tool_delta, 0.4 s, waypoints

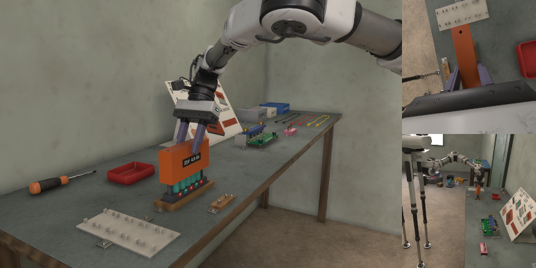R -36 199 740, -26 88 -40, -85 0 53, 37. Base. Camera 323, 0 22 98, 100 1 0

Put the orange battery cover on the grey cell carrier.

R488500521500500501489 B500500500
